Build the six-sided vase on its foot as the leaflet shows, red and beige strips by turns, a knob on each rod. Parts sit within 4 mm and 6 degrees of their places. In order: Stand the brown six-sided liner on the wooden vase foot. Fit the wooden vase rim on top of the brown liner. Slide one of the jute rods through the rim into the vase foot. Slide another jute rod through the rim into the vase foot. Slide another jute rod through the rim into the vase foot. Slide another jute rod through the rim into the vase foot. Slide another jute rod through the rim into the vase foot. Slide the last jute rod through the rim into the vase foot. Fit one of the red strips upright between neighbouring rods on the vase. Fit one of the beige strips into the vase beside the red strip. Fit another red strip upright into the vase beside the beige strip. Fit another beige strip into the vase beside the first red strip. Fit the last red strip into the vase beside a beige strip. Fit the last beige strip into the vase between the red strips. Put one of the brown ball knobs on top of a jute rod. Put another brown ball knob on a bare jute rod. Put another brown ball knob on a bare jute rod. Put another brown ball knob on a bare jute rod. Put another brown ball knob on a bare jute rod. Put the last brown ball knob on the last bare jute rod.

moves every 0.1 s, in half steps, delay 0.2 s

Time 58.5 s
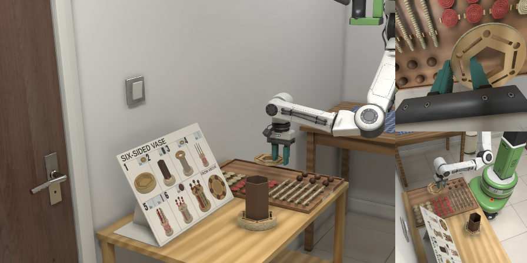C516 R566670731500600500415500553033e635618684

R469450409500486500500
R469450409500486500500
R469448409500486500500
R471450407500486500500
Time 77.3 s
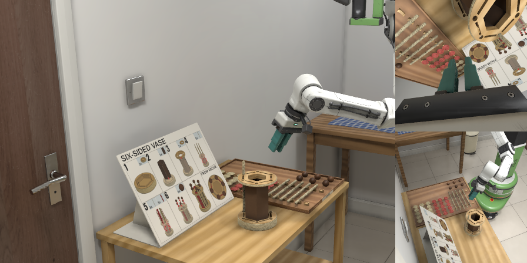C516 R555636668461591518418475448017e658604658

R547522545472524493500
R544526544470524493500e520498495
R544530542470524493500
R546534542472524493500
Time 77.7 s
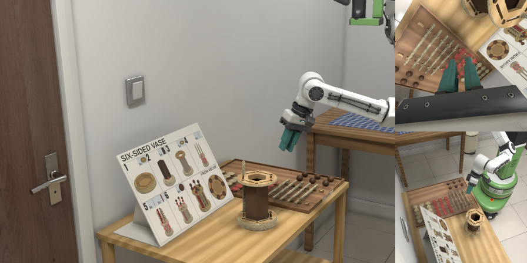C516 R565641677467594504410470469017e663605658

R546536542472524493500
R543534540473524494500
R543532540473524494500
R543534540472524493500
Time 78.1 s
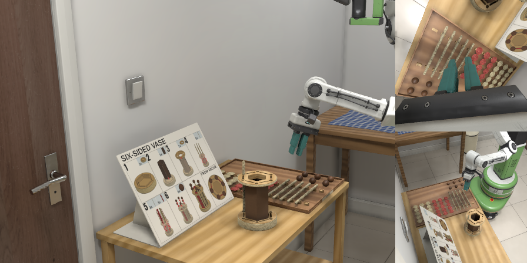C516 R574648686470595489405470492017e666606658

R542534543470524493500
R542532543471524495500
R541532541471522495500
R541532541472522493500
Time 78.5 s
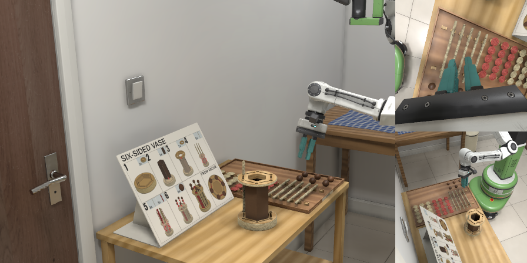C516 R584655695471592474405474516017e665605657

R542532543472524493500
R542532543471524495500
R542532543471524495500e460512520
R542534543472524493500e458518527
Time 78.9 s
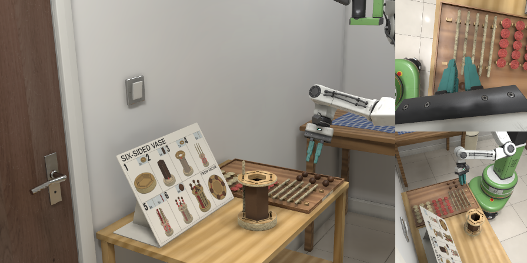C516 R592662704469586460408484536017e658605658

R539538540473522494500
R533546535475518496500
R525544525482514496500
R516538516491508497500
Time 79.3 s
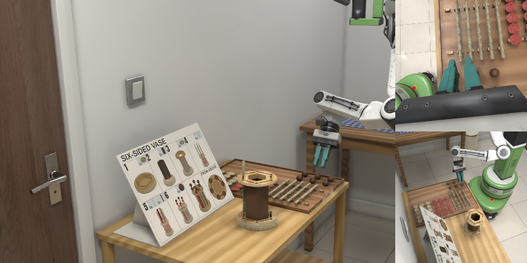C516 R600670711465579450414495552017e651607662

R506524506
hold
R500502500
R500500500
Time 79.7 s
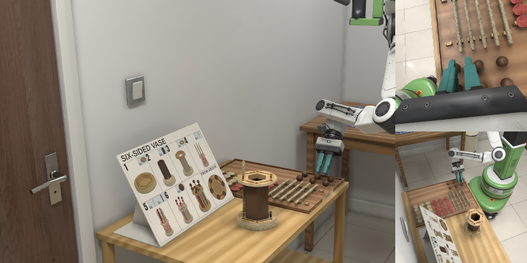C516 R603676714464576447417500556017e647611667

hold
R496502493498500501500
R488506483493500504500
R480510471488502508500e496496499
R472514461485502511500e496496499
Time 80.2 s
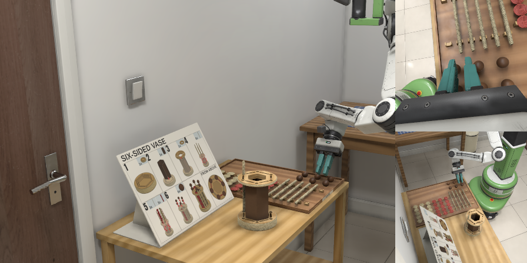C516 R601677712463575445417500556017e646610667

R475520462486500509500
R482522472491500505500
R488522483
R492520488
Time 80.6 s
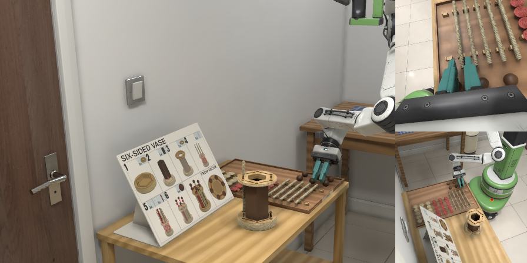C516 R597681706459567439417500556017e646610667

R496514493
R497506497
hold
R500500500
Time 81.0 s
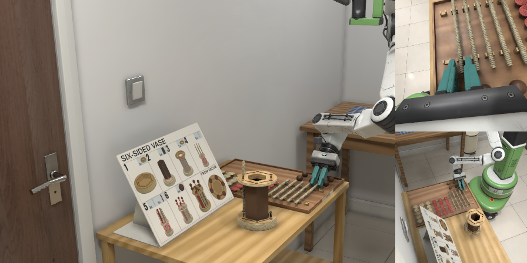C516 R595685703458567439417500557017e645610667

R502500499500500500496
hold
R500498500
hold
R500500500500500500496
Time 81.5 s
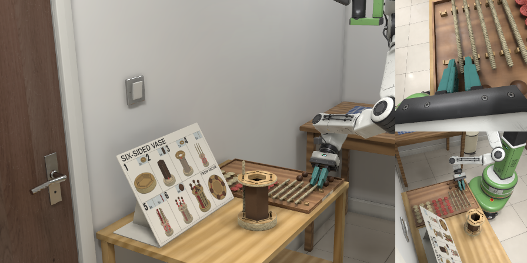C516 R595685703458567439417500556017e645610667

R500500500500500500497
R500500500500500500497
hold
R500500500500500500497
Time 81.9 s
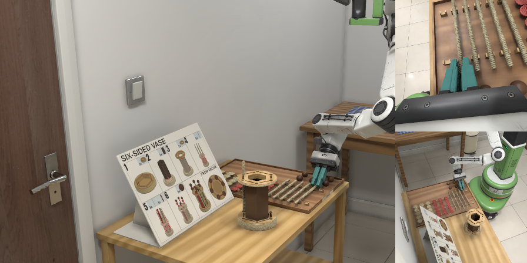C516 R595685703458567439417500557009e645610667

hold
R501488502
R500470500
R497452492505496503500
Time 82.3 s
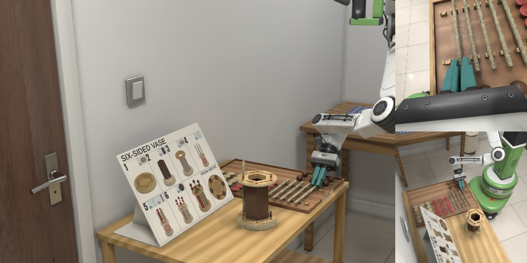C516 R595684703458567439417500556008e645609667

R496438482512490504500e523476469
R492438471519484506500e538474462
R489450461524480509500e549476463
R488462458527478510500
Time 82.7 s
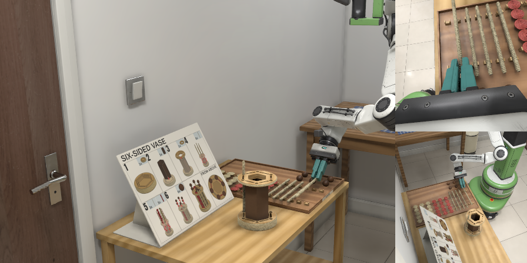C516 R594674701460570441415495552008e649605661

R487464456528476509500
R485462456528476509500
R486462458528476509500
R488464458528476509500
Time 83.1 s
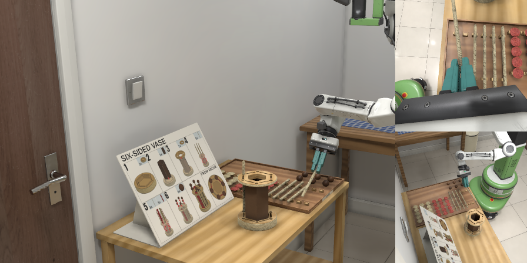C516 R592665692464578449408480535008e661600654

R485464456528476509500
R485462456528476509500e553496495
R486462458528476509500
R486462458528476509500
